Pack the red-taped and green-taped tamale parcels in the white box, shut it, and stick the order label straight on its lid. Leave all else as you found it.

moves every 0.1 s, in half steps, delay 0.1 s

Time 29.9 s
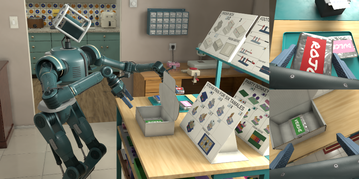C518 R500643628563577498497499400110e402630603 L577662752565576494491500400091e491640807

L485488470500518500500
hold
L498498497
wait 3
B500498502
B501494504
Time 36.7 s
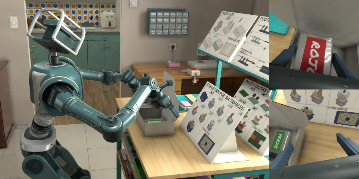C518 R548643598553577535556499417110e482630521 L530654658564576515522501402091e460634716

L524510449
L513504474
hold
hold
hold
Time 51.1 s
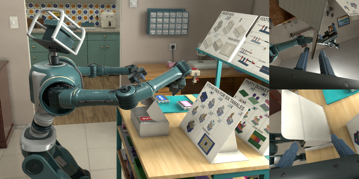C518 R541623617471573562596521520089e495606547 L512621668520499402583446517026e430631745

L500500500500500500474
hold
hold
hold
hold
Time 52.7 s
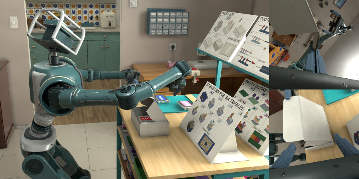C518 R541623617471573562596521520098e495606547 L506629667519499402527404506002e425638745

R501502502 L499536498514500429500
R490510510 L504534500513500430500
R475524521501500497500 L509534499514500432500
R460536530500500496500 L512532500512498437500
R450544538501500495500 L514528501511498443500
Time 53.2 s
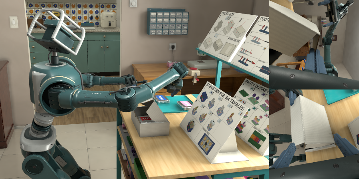C518 R538626620473573562596519520098e495608545 L506637667519499402464407494002e424647742

R451546543 L514524501509498451500e508518486
R455546542501500497500 L514520501506500459500
R467542538501500497500 L510514501504500475500
R477540532e499514498
R486534527e501510506 L503500501499498498500
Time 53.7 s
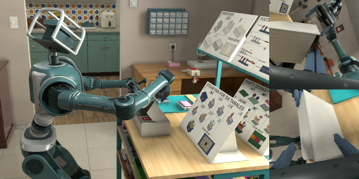C518 R526638631475574563597516519098e494615540 L508642667519499402434426488002e425652738

R489528525e502508508 L503500501
R496518516
hold
R501498502
hold
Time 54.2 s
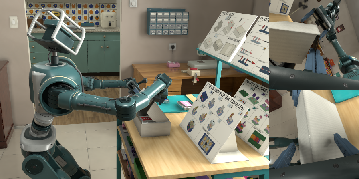C518 R524643635475574563597516520098e494617541 L509642667519499402434426487002e425652738

R500500500500500500492 L503500501497500499512
hold
hold
L500502500
hold
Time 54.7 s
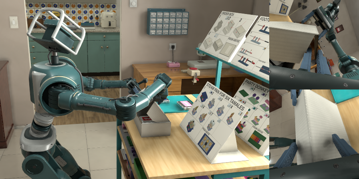C518 R524643635475574563597516520090e494617541 L509642667519498402433426488014e426652738

L497500515
L494502534
R497504499500500496500 L491502552
R495508499502500492500 L489502557
R492514498504500486500 L490500550
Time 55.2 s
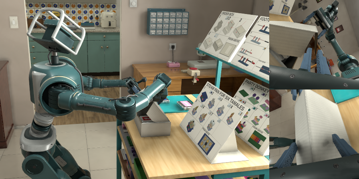C518 R524643635477574563597514520090e494617541 L507642675519498402433426488014e423651740

R489516497503500482500 L493500536
R489516497502500483500 L496502521
R492514498501500486500 L498500508
R495510499501500490500
hold
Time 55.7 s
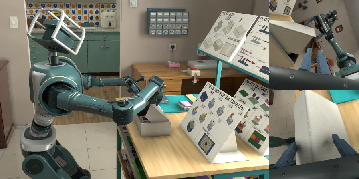C518 R521646634487575565598500520090e492618535 L506642682519498402433426488014e420650741

hold
R505514501503504477468
R508522502508506454500
R507520500508504454500
R505512501507502464500
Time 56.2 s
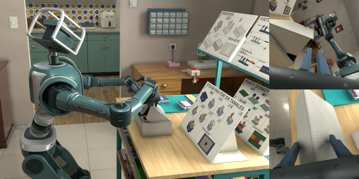C518 R522649634505573568596478516072e489619530 L506642682519498402433426488014e420650741

R503508501503500482500
R498504501501500495500
hold
hold
R498506501500500496503
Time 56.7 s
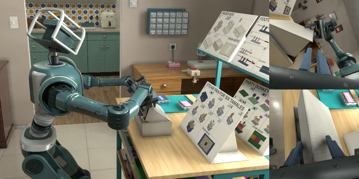C518 R523650635514570570593466515058e487620527 L506642682519498402433426488014e420650741

R496512500501500490500
R493518500503500485500
R493520500503500482500
R493522500503500482500
R495522499503500485500
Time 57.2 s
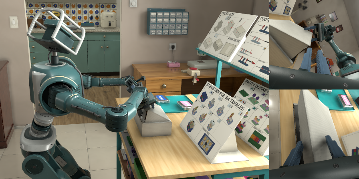C518 R521654634522566571588455514061e486622524 L506642682519498402433426488014e420650741

R496514498499500503497
R496506498495500524500
R495506499494500534500
R490510499493500536500
R489516497492500537500
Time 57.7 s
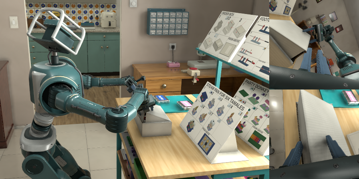C518 R519656634514570570593466515059e486622525 L506642682519498402433426488014e420650741

R487520498492500537500
R487522498493500539500e511500519
R488522500494500538503e511506523
R491522501494500534500e509508520
R493520500494500529500e508510518
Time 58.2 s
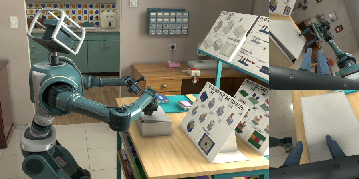C518 R517661634490574566599500516062e489623530 L506642682519498402433426488014e420650741

R496518500497500518500
R498514501498500508500
hold
hold
hold
R500486496 L504508528513494499500
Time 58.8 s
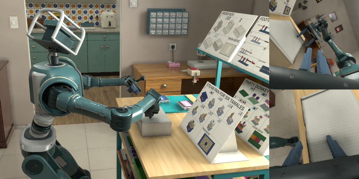C518 R516663634483574565598509516062e490625532 L506642682519498402433427488014e420650742

R499462487 L508514558529490497500
R497438467 L511516591541484495500
R489434446 L514522612549480492500
R484446424 L515524625556478493500
R475462410 L514524628558478492500
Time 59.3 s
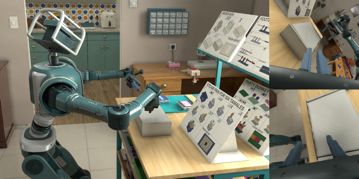C518 R515651625482575564598510516062e488621527 L508646703533528410434438457014e417641747

R473468402 L515522633558478492500
R471468403 L515522633556478493500
R473470407 L514522635558478492500
R477472416501498502500 L514520635558478492500
R481480435 L514518635558476492500
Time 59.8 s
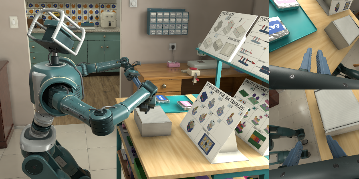C518 R508643599482575564598510515062e473618508 L512652738552564444444476421014e412631751

R487486454 L513516634558476492500
R494494478500500500500 L511512623552480493500
L511510610547482493500
R500500500 L509508583536486495500
L506506554526490497500
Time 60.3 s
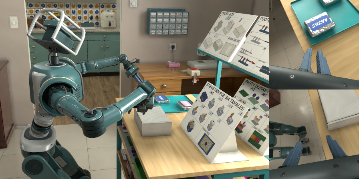C518 R506640591482574564598510516062e466617502 L515656771563577489460520410014e411627752

L504502528
hold
hold
hold
hold
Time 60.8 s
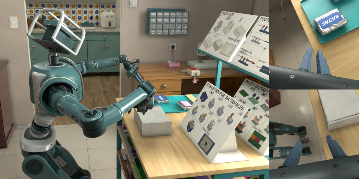C518 R506640591482574564598511516062e466617502 L515656776564577497463527411014e411627752

hold
L500502500
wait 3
B500501498
B499504494
B498508487
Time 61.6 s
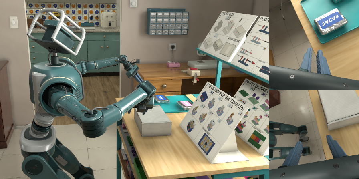C518 R506640591482574564598511516062e466617502 L516656776564577497463527411014e411627752

B497512480
B496516473
B496520466
B495523460
B494526455
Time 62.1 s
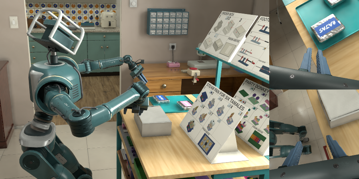C518 R500640589487574566599511507062e453617503 L525656772563577492456527414014e419627757

B494529451
B494532446
L500502500 B493534442
B493536439
B493538437
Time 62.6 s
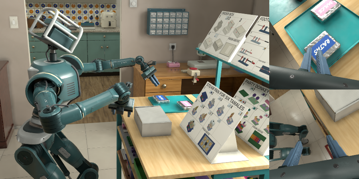C518 R486640585500574567599511488062e424617510 L546657759561577480440527424014e439627766

B493539435
R501500502 B492539434
B492539434
B493539434
B493538434
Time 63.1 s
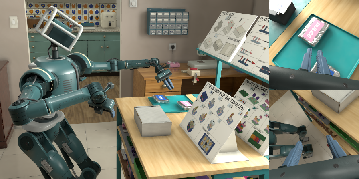C518 R468640584516574565593510465062e390617526 L569657739554577466424527441014e466627771

B493537437
B493536440
B493533444
B494530448
B494528452
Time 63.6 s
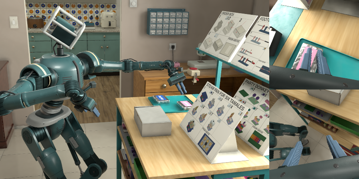C518 R452640587531574559582510444062e362617549 L585657715545577454412527460014e493627769

B495525458
B495522463
B496518469
B497514476
B498510483
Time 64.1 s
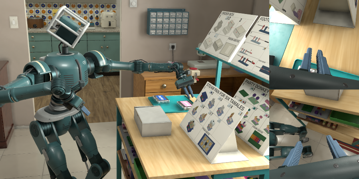C518 R441640591539574554573511433062e347617567 L592657697537577448407527474014e509627765

B498506490
hold
hold
hold
hold
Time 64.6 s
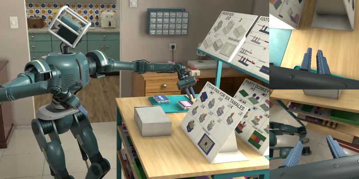C518 R439640592541574553571511430062e344617571 L594656693535577447407527477014e513627764

hold
L513502522506496490522
L529502546511492480500
L547504572518486467500
L558506591521482457500
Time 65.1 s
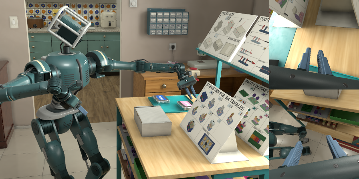C518 R439640592541574553571511430062e344617571 L597657698543576451410535475022e512626766

L564506602524480454500
L564502602524480454500
L556502592521482457500
L546500580520486463500
L534500559516490472500
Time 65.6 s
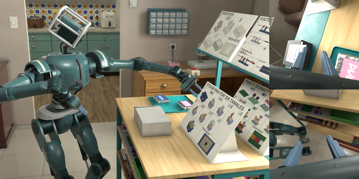C518 R439640592541574553571511430062e344617571 L613658723577559477436572473036e507624775

L524500541510492481500
L512500521
L504500507502498496500
hold
hold
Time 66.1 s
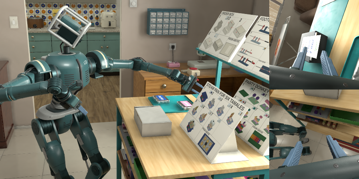C518 R439640592541574553571511430062e344617571 L618658733586548486450583476036e506625777

L515510498
L530518499500502500500
L533522497
L529518497
L525514495
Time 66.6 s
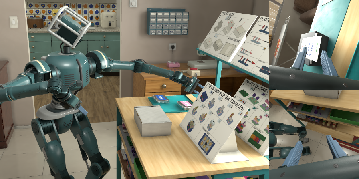C518 R439640592541574553571511430062e344617571 L623661733586548486450583476036e508628772

L523512496
hold
L504502500500500500500
hold
hold
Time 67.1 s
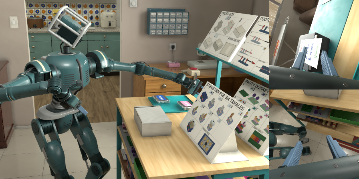C518 R439640592541574553571511430062e344617571 L628664732586548485450583476036e511630767

L500500500500500500464
hold
hold
hold
hold
